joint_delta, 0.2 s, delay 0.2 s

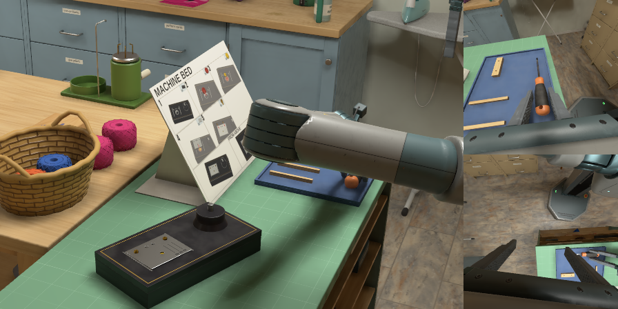R joints 150 62 -106 121 -46 108 -118, 364 -338 295, 0 0 -100, 0 100 0, 128. L joints 108 40 -116 135 -110 28 27, 464 -6 32, 13 -69 -71, -98 -19 1, 40. Torso joints 601. Base. Camera -193 1541 843, 50 -76 -42, -83 -56 3

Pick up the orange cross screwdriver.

L496500503502489505507460 B500500500
